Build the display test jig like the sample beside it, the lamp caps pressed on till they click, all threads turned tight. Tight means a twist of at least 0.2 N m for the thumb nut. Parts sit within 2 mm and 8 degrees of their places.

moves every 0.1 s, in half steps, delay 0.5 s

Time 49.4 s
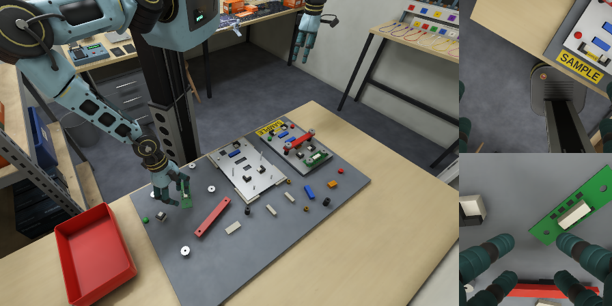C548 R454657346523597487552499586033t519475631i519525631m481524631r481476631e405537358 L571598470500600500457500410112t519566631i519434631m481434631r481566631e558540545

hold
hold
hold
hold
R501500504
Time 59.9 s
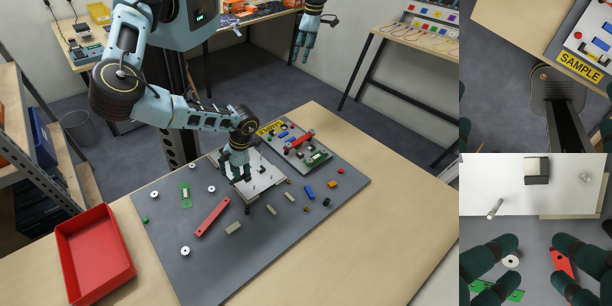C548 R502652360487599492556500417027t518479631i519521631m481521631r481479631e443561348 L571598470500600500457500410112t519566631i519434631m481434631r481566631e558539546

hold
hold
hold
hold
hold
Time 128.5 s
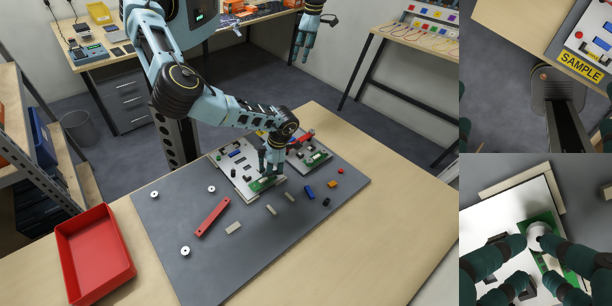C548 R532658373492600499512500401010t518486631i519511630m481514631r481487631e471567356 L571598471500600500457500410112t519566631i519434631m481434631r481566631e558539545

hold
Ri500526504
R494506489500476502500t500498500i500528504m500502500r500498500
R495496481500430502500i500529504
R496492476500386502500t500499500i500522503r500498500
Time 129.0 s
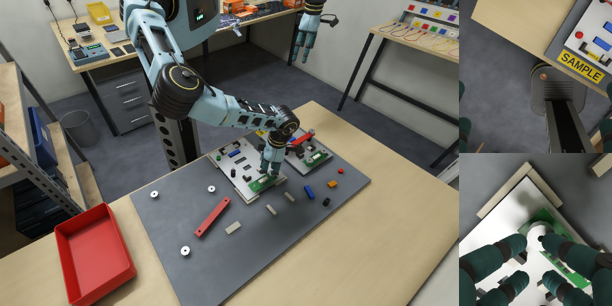C548 R532658374492600501487500401011t518486631i519513631m481514631r481487631e471568356 L571598471500600500457500410112t519566631i519434631m481434631r481566631e558539546

R503486479500362502500i500490498e508480497
R506490485500352500500i500480497e512482498
R512494488500350500500i500479496e512484500
R517498489500348500500e510488500
R519500491500348500500e510490500
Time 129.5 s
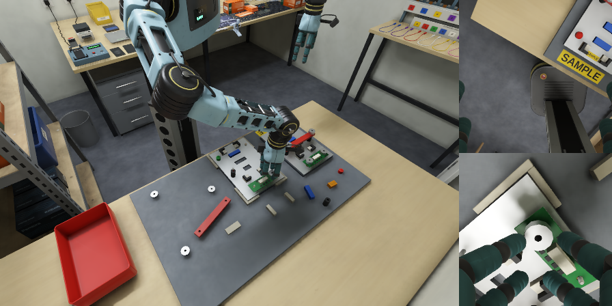C548 R532658373491600500501500400032t518484631i519532635m481515631r481485631e470568356 L571598470500600500457500410112t519566631i519434631m481434631r481566631e558539545

R519500493500348500500e510490500
R520498499500348500500e508490501
R519498505500348500500e508492501
R518498511500348500500e508492501
R515498516500348500500e508494501
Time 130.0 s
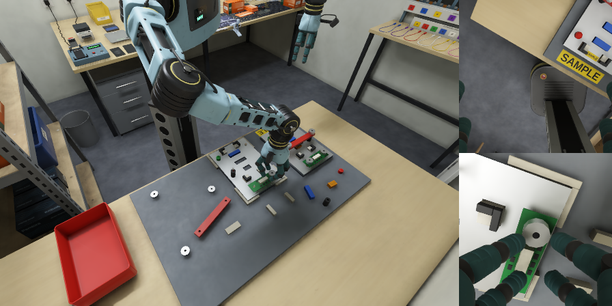C548 R534657369496600492587500450018t518484631i519519632m481515631r481484631e472564355 L571598470500600500457500410112t519566631i519434631m481434631r481566631e558539546

R513498518500348500500e506494501
R507498521500348500500e506494501
R503500522500348500500e509496503
R498500523500348500500t500502499i500497499m500496499r500503499e509496503
R493500521500348500500t500505498i500492497m500491497r500508497
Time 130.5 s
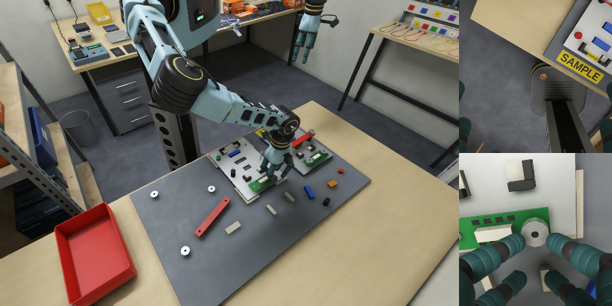C548 R539657369504600493583500555016t518484631i519516631m481515631r481484631e473562355 L571598470500600500457500410112t519566631i519434631m481434631r481566631e558539546

R489498522502348500500t500501499i500497499m500497499r500503499
R485498519502348500500t500503499i500494498m500494498r500506498
R482500515502348500500t500497502i500503502m500503502r500497502e507500503
R480506511500348500500t500501500i500499500m500498500r500501500e509500505
R485510506500400500500t500504499i500494498m500494498r500506498
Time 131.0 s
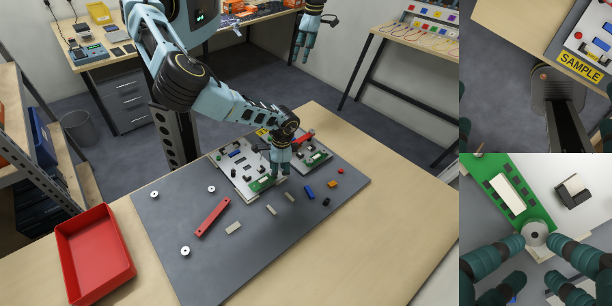C548 R540657373508600501488500599016t518485631i519516631m481515631r481485631e474561355 L571598470500600500457500410112t519566631i519434631m481434631r481566631e558539546

R498510502500494500500t500500501i500502501m500503501r500497501
R510508496500580500500
R513504492500628500500t500496502e502504502
R512504488500646500500m500504501
R512504486500652498500i500506502
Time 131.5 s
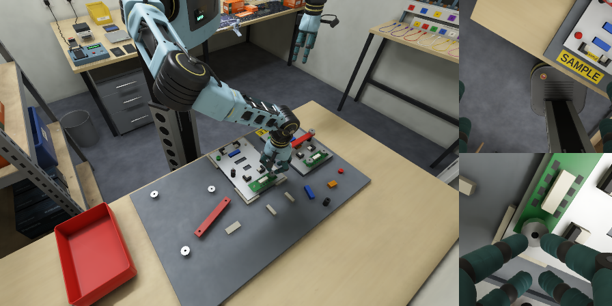C548 R538657377502600508406499534010t518486631i519512630m481511630r481489630e474560355 L571598470500600500457500410112t519566631i519434631m481434631r481566631e558539546

R509504482500654498500i500507503
R505504481500654498500i500508503e500504502
R499504480500654498500i500509504
R495504481500654500500i500510504
R491504483498656500500i500511504
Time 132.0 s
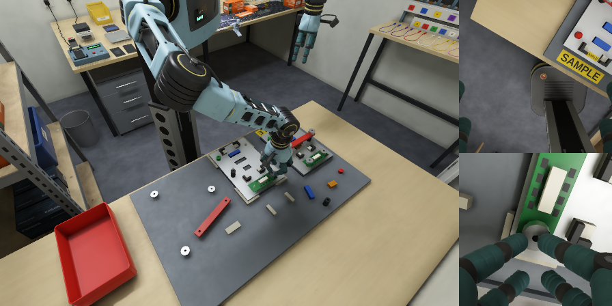C548 R539658376505600506427499568007t518486631i519509629m481513631r481486631e474561356 L571598470500600500457500410112t519566631i519434631m481434631r481566631e558539546

R487504484498656498500i500512504e501510504
R484504486498656498500i500513505e501510504
R480504491498654498500e496510503
R479504495498654498500i500514505e496512503
R478504499498654498500i500515505e496514503
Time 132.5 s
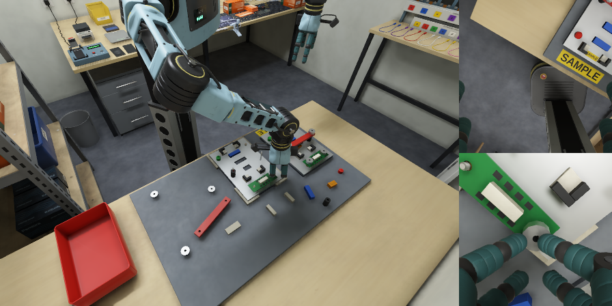C548 R540658371508600498527500596008t518486631i519509629m481514631r481486631e474562356 L571598470500600500457500410112t519566631i519434631m481434631r481566631e558539546

R478506503498654500500i500516505e499514504
R479506507498656500500i500517505e497516505
R481506511498656500500e497516505
R484506515498656500500i500518505e497516505
R488506516498654500500e497516505
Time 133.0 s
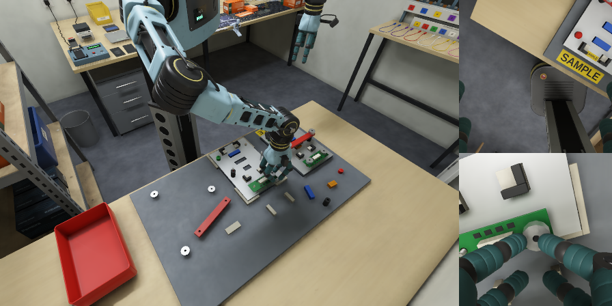C548 R537658368501600492598501519008t518486631i519510630m481514631r481486631e473564356 L571598470500600500457500410112t519566631i519434631m481434631r481566631e558539546

R491506518498654502500i500519504e497516505
R494502511498602502500t500499500i500521504m500502500r500498500
R495496497498510502500i500521504
R499492484500424500500i500513502
R503488481500374500500i500493498
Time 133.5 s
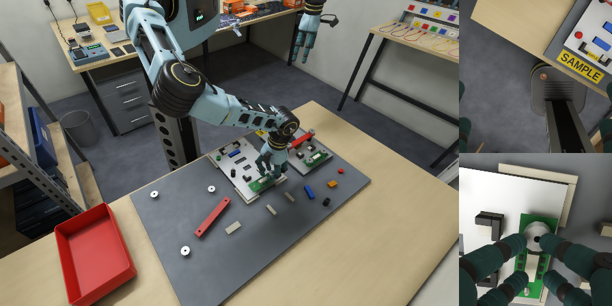C548 R533658371493600495561500421010t518486631i519511630m481514631r481486631e471566356 L571598471500600500457500410112t519566631i519434631m481434631r481566631e558539546

R507492483500356500500i500487497e510484498
R512496486500350500500i500487497e512484500
R515498490500348502500e510484500
R519498491500348502500e508488501
R519500495500348502500e508490501
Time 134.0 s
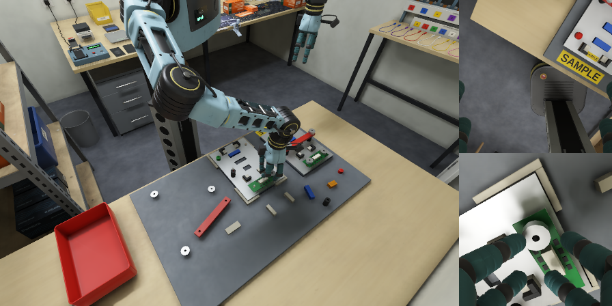C548 R532658372491600498520500402029t518485631i519530634m481516631r481484631e471567356 L571599470500600500457500410112t519566631i519434631m481434631r481566631e558540546

R520498501500348500500e508490501
R517500505500348500500e508492501
R518498511502348500500e508490501
R514498514502348500500e508494501
R513498518500348500500e506494501
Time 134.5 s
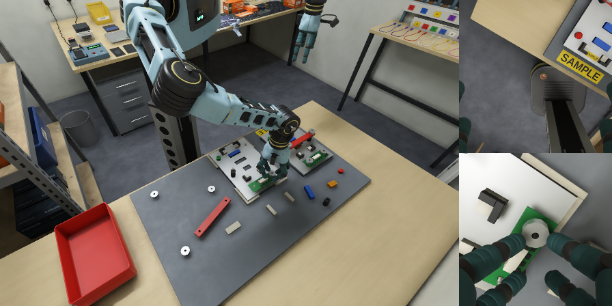C548 R535657368497600491596500471016t518485631i519517631m481516631r481484631e472564356 L571598470500600500457500410112t519566631i519434631m481434631r481566631e558539546

R507498521500348500500e506494501
R503498522500348500500e506494501
R499500522502348500500t500503499i500496499m500496499r500504499e509496503
R494500523502348500500t500506498i500491497m500491497r500509497
R489498522502348500500t500503499i500497499m500497499r500503499
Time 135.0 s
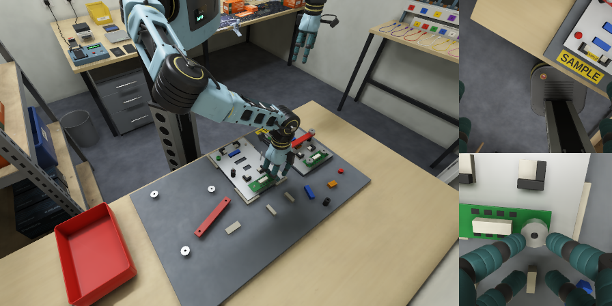C548 R539657370506600494569500572016t518485631i519516631m481516631r481484631e473562355 L571598470500600500457500410112t519566631i519434631m481434631r481566631e558539546

R485498519500348498500t500499501i500501501m500501501r500499501
R482502515500348498500t500497501e507498503
R480506511500348500500e509500505
R481508507500374500500i500501500e509500505
R486506504500422500500
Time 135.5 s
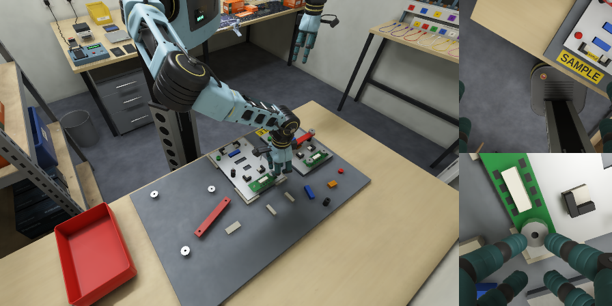C548 R540657374507600503467500594010t518487631i519513631m481513631r481487630e474561355 L571598470500600500457500410112t519566631i519434631m481434631r481566631e558539546

R492502501500464500500
hold
hold
R498498502
hold
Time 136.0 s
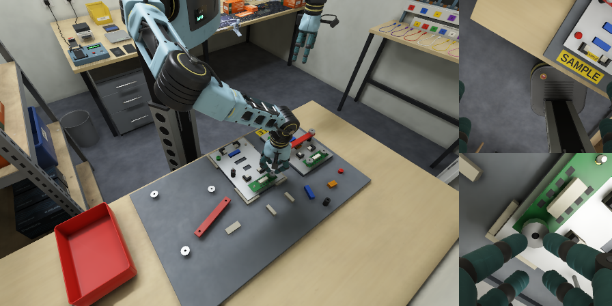C548 R537658377501600508401500516012t518486631i519514631m481514631r481486631e474561356 L571598470500600500457500410112t519566631i519434631m481434631r481566631e558539546

hold
hold
R498498502
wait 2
R506500499500548500500
R512504496500598500500
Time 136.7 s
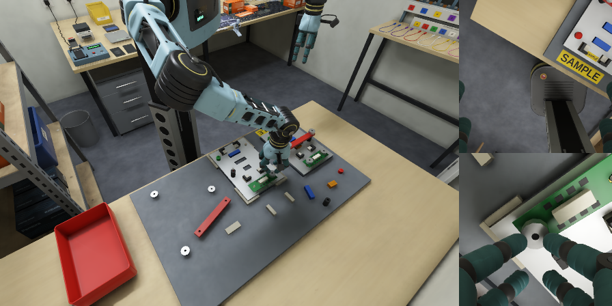C548 R536658377500600508400500501012t518486631i519514631m481514631r481486631e475561356 L571598470500600500457500410112t519566631i519434631m481434631r481566631e558539546

R515504494500634500500e500506502
R515502490500646500500e502504502
R514502486500650498500e502502502
R509502482500652500500e500504502
R505502481500652500500t501500500e500506502
R501502480500652500500e500508502
R495502479498652500500e498508502
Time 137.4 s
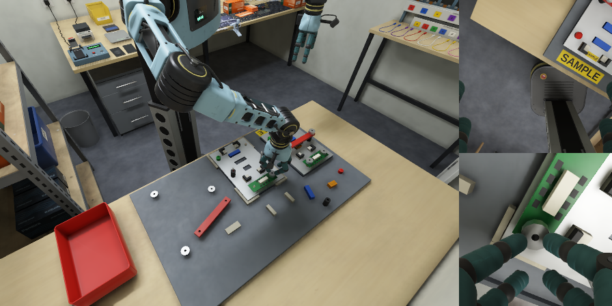C548 R538659377504600507414499552012t518486631i519514631m481514631r481486631e474561356 L571598470500600500457500410112t519566631i519434631m481434631r481566631e558539546

R489502480498652500500e498510502
R483502482498652498500e498510502
R481502485500654498500e498510502
R478502489500654498500e496510503
R476502492500652500500e496512503
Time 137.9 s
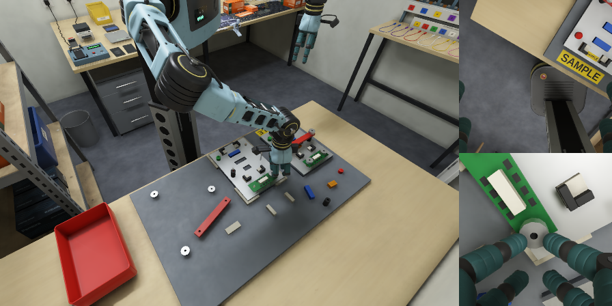C548 R541658373508600499507500600012t518486631i519514631m481514631r481486631e474562356 L571598470500600500457500410112t519566631i519434631m481434631r481566631e558539546

R475502498500652500500t500499501e496514503
R474502504500652500500e496514503
R475502510498652500500e497514505
R478502514498652500500e497514505
R480502517498652500500e497516505
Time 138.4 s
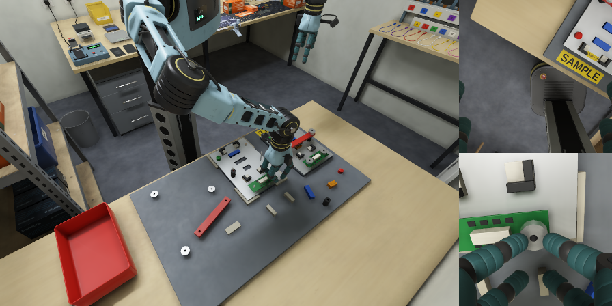C548 R538659369503600492592500539011t519487630i519514631m481514631r481486631e473563356 L571598470500600500457500410112t519566631i519434631m481434631r481566631e558539546

R483502519500652500500t501498502e494516503
R489502520500652500500t501498501e497518505
R491500520500636500500t501497501i500502501m500502500r500498500e496514503
R495494509500556500500t500497500i500503501e502504502
R497488494500462500500e502492498
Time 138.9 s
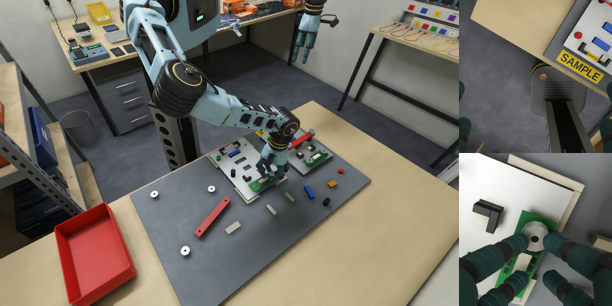C548 R533658369494600493576500435011t518487631i519514631m481514631r481486631e472565356 L571598470500600500457500410112t519566631i519434631m481434631r481566631e558539546

R502488486500392500500t499500499i500503501e506486497
R505490483500360500500i500501500e510486498
R509494482500350502500t500501499e510488500
R514498486500348502500e508488501
R517500489500348500500e510490500
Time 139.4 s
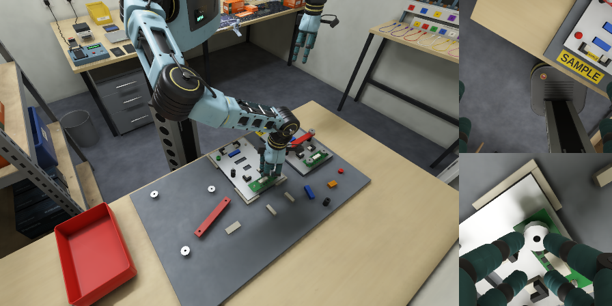C548 R532658373491600499505500400016t519483632i519515631m481515631r481485631e470568356 L571598470500600500457500410112t519566631i519434631m481434631r481566631e558539546

R519500493500348500500e508490501
R520498499500348500500e508490501
R519498503500348500500e508490501
R518498509500348500500e508490501
R516498512500348500500e508494501
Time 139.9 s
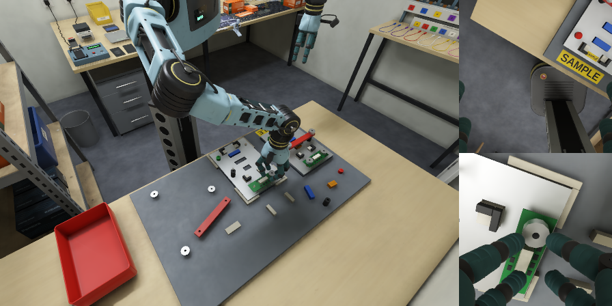C548 R534657369495600493587500451016t519484631i519516631m481516631r481484631e471565356 L571598470500600500457500410112t519566631i519434631m481434631r481566631e558539546

R515498516500348500500e506494501
R511500519500348500500e506494501
R505498521500348500500e506494501
R502498524502348500500t500501500i500498500m500498500r500502500e504498501
R496498523502348500500t500504499i500493498m500493498r500507498e504496501
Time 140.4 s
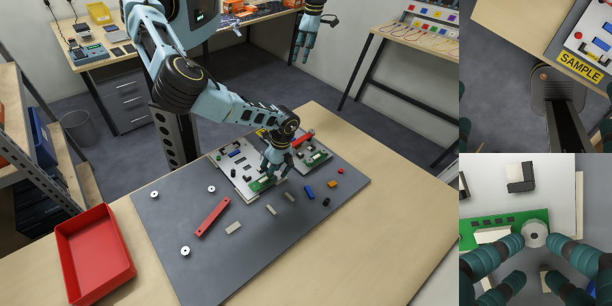C548 R539657369504600493583500555016t519484631i519516631m481516631r481484631e473562355 L571598470500600500457500410112t519566631i519434631m481434631r481566631e558539546

R491500522500348500500t500501500i500499500m500499500r500501500e504494501
R487498520500348500500t500504499i500495498m500494498r500505498
R482500517500348500500t500500501i500501501m500502501r500498501
R480504513500348500500
R479508509502364500500i500502501m500503501
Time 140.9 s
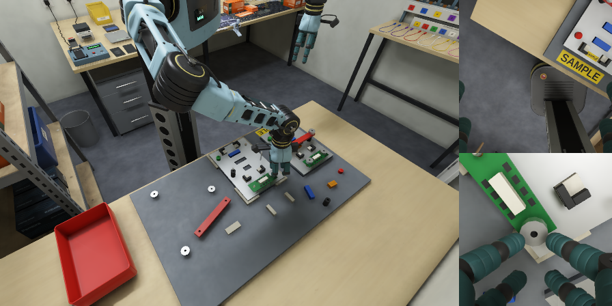C548 R541657373508600501488500599015t519484631i519516631m481515631r481485631e473561355 L571598470500600500457500410112t519566631i519434631m481434631r481566631e558539546

R490510504502446500500t500499500e509504505
R504508499500540500500e509502505
R513506494498610500500e505502503
R517502489498640500500e503504504
R514502486500648498500e500506502
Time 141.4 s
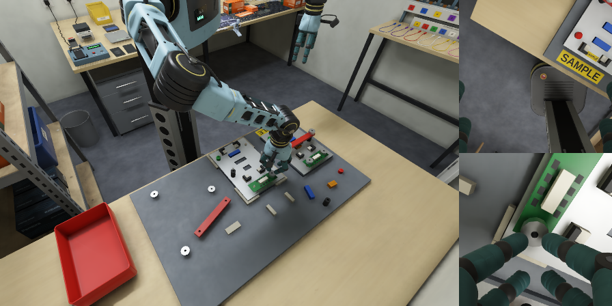C548 R538657377503600508406500535011t519486631i519513631m481513631r481487631e474561355 L571598470500600500457500410112t519566631i519434631m481434631r481566631e558539546

R509502482500652498500e500506502
R505502479500652498500e498506500
R499502480500654500500e500508502
R495502479500654500500e498510502
R489502480500654500500e498510502
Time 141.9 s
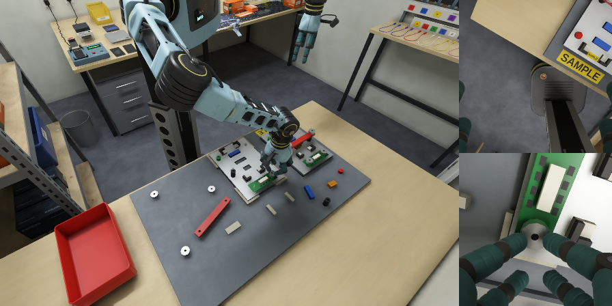C548 R539659376505600506427500569012t519486631i519514631m481514631r481486631e475561356 L571598470500600500457500410112t519566631i519434631m481434631r481566631e558539546

R485504482500654498500e498510502
R481502485498654498500
R478502489498652498500
R477502494500652500500
R475502498500652500500e496512503
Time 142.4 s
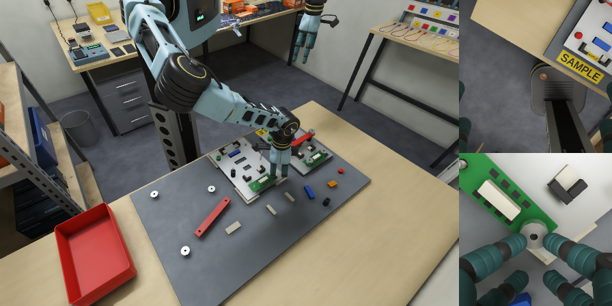C548 R541659372507600497528500596012t518486631i519514631m481514631r481486631e474562356 L571598470500600500457500410112t519566631i519434631m481434631r481566631e558539546

R474502502500654500500e501514504
R475502508498654500500e499512504
R478502514498654500500e497514505
R480502517498654500500e497514505
R483502519498654500500e496514503
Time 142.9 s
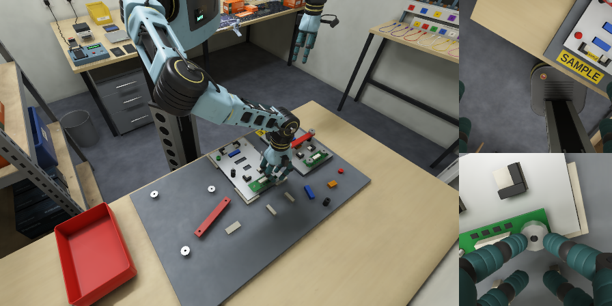C548 R537659368501600492598501518012t518486631i519514631m481514631r481486631e473564356 L571598470500600500457500410112t519566631i519434631m481434631r481566631e558539546

R487504518498652500500e492516503
R491502520500644500500e494516503
R492502513500604500500
R493502509500558502500
hold
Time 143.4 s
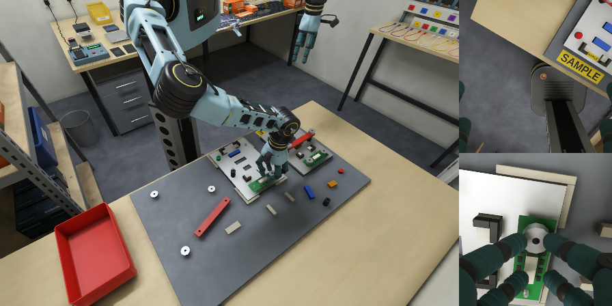C548 R533659371493600495560500420012t519486631i519514631m481514631r481486631e472566356 L571598470500600500457500410112t519566631i519434631m481434631r481566631e558539546

Ri500501501
hold
R496504501500500500500i500501501
hold
Ri500502501
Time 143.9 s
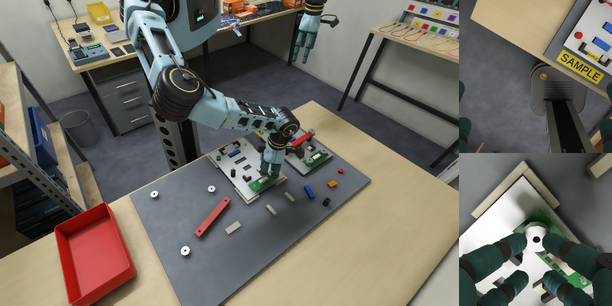C548 R532659373491600501487500401012t519486631i519513631m481514631r481486631e470568356 L571598470500600500457500410112t519566631i519434631m481434631r481566631e558539546

R495498497500474500500t500498500i500504501m500502500r500498500
R496492490500426502500i500505501
R499488484500384502500
R503488481502360502500i500502501e510482498
R507494481502352500500i500499500e512482498
R512496484500350500500e510484498
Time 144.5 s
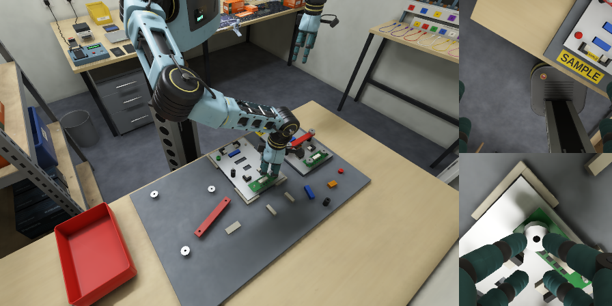C548 R532659373491600501486500401012t519486631i519513631m481514631r481486631e470569356 L571598470500600500457500410112t519566631i519434631m481434631r481566631e558539546

R516498487500348500500e510488500
R519498491500348500500e510488500
R520498497500348500500e508490501
R520498501500348500500e508490501
R519500505500348500500e508492501
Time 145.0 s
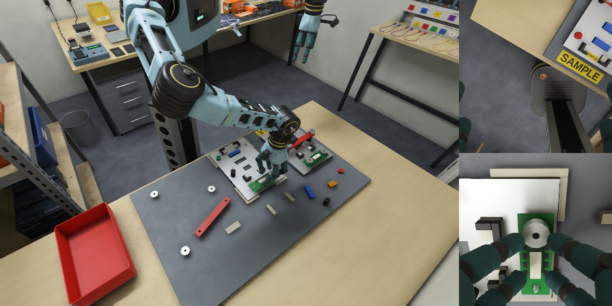C548 R533657370493600494566500425017t519484631i519517632m481516631r481484631e471566356 L571598470500600500457500410112t519566631i519434631m481434631r481566631e558539546

R518500509500348500500e508492501
R514498514500348500500e508494501
R511498519500348500500e506494501
R507498521500348500500e506494501
R504498524500348500500e506494501
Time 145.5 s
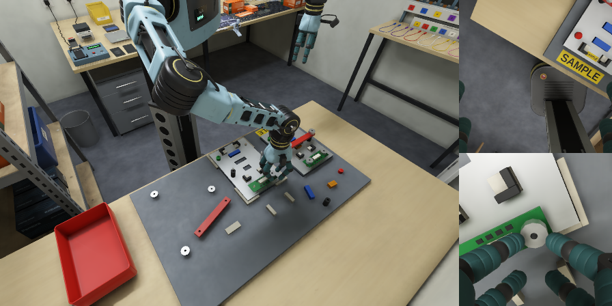C548 R537657369502600491597500525016t519484631i519516632m481516631r481484631e472563356 L571598470500600500457500410112t519566631i519434631m481434631r481566631e558539546

R499498522500348500500t500503499i500495498m500495498r500504498e504498501
R494500523500348500500t500506498i500490497m500490497r500509497e509498503
R489500520502348500500t500502500i500496499m500496499r500504499e509498503
R485498519502348500500t500504499i500494498m500494498r500506498
R482500515500348500500t500498501i500504501m500504501r500496501
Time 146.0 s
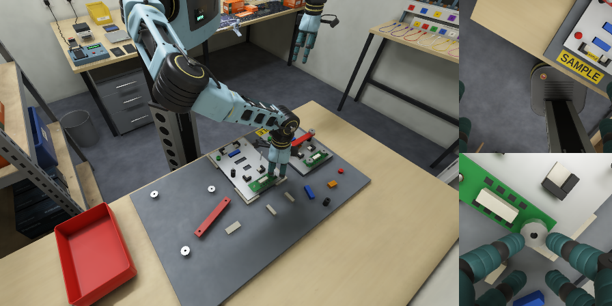C548 R541657372508600498521500598016t519484631i519516632m481516631r481484631e473562355 L571598470500600500457500410112t519566631i519434631m481434631r481566631e558539546

R478506512500348500500
R485510506500400500500
R498510502500494500500r500498501e507504505
R510508496500580500500m500501501e507504505
R515504492500628500500e505502503
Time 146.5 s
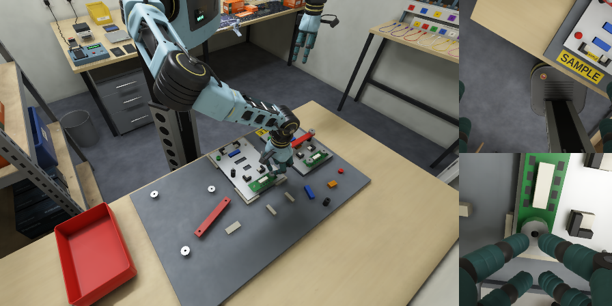C548 R539657376505600507422500563005t519488630i519509630m481510629r481490629e474561355 L571598470500600500457500410112t519566631i519434631m481434631r481566631e558539546

R514502488500646500500i500501501
R512502484500652500500
R507502481500654498500
R503502479498654498500i500502501e500508502
R497502478498654498500e502504502
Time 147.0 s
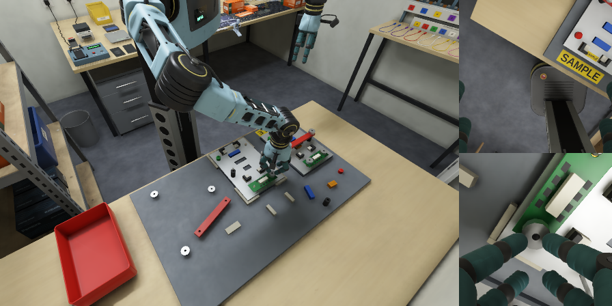C548 R538659377502600508406500534011t519486631i519513630m481514631r481486631e474561356 L571598470500600500457500410112t519566631i519434631m481434631r481566631e558539546

R493502479500654500500e500506502
R489502481500654498500e500508502
R485504484500654498500i500503501e498510502
R480504487498654498500t500500501e496512503
R476504492500654500500e499514504
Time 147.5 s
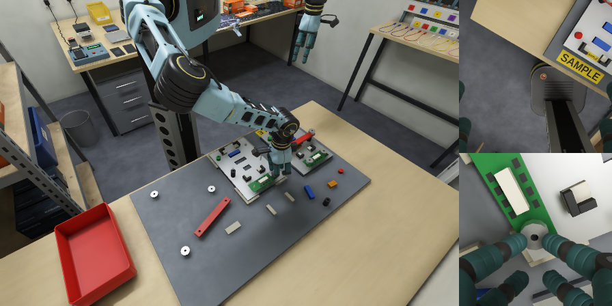C548 R541659373508600500495500600011t519486631i519513631m481514631r481486631e474562356 L571598470500600500457500410112t519566631i519434631m481434631r481566631e558539546

R475502496500654500500e499514504
R476504502500654500500e499514504
R477504506498654500500e497516505
R477504510498654500500e499516504
R480504515498654500500e497516505
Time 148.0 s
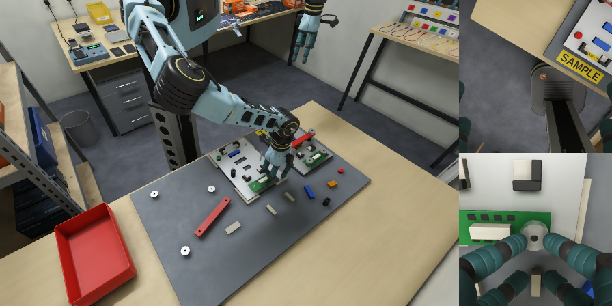C548 R538659369504600492587500549012t518486631i519514631m481514631r481486631e473563356 L571598470500600500457500410112t519566631i519434631m481434631r481566631e558539546

R483504519498654500500e492516503
R487504520498654500500t501498500i500499500e497516505
R491504522498654500500e495516505
R494498515498602500500t501495501i500501500m500502500r500498500
R498490502498508500500t501494501
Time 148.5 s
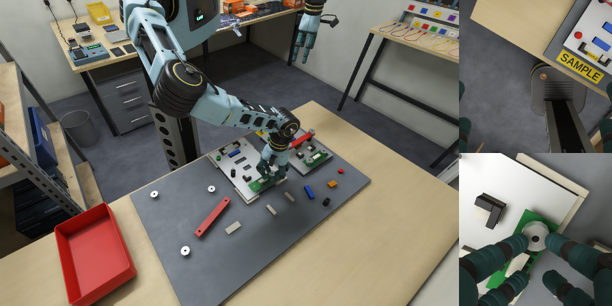C548 R534659369494600493583501445012t518487631i519516632m481514631r481486631e472566356 L571598470500600500457500410112t519566631i519434631m481434631r481566631e558539546

R500488490500422500500
R503488483500372500500t500499500
R505494483500354500500t499502500i500499500e508484497
R512496484500350500500e512484498
R516498487500350500500e514484500
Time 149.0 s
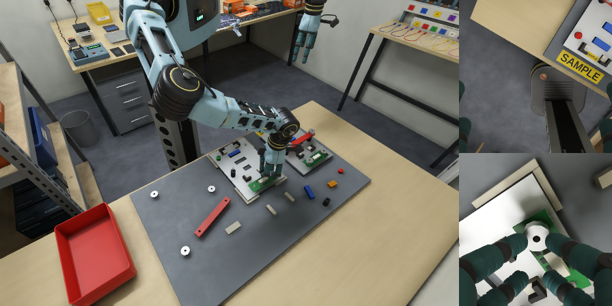C548 R532659373491600500503500400015t519485631i519516632m481514631r481486631e471568357 L571598470500600500457500410112t519566631i519434631m481434631r481566631e558539546

R519498491500348500500e510488500
R519500495500348500500e508490501
R520498501500348500500e508490501
R519498505500348500500e508490501
R518498511500348500500e508492501
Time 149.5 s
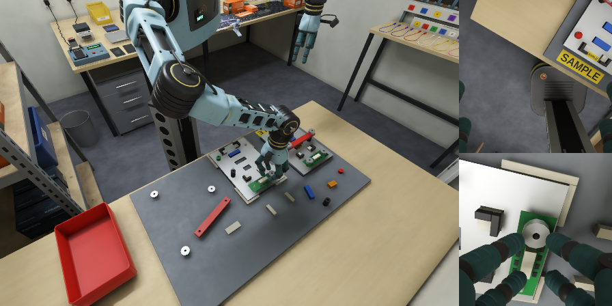C548 R534657369495600493581500441016t518484632i519516632m481516631r481484631e471566356 L571598470500600500457500410112t519566631i519434631m481434631r481566631e558539546

R514498514500348500500e508492501
R511500519500348500500
R507500521500348500500
R503498522500348500500
R499498522500348500500t500502500i500498500m500498500r500502501
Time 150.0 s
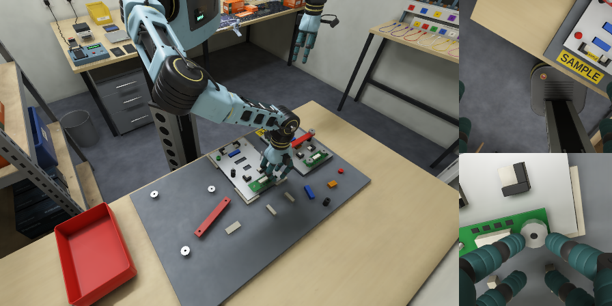C548 R538657369504600492589500546015t518484632i519516632m481516631r481484631e472563356 L571598470500600500457500410112t519566631i519434631m481434631r481566631e558539546

R494498523500348500500r500502501e506494501
R489498522502348500500r500502500e511496502
R485498519502348500500e511496502
R482502515500348500500e507498503
R480506511500348500500e509502505
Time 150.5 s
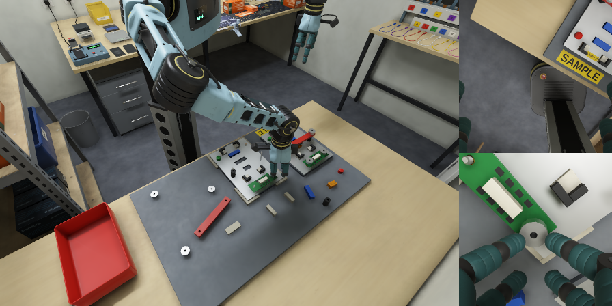C548 R541657373508600500499500600015t518484632i519516632m481516631r481484631e473562355 L571598470500600500457500410112t519566631i519434631m481434631r481566631e558539546

R481508507500374500500e507504505
R486506504500420500500e509502505
Re505502503
hold
hold
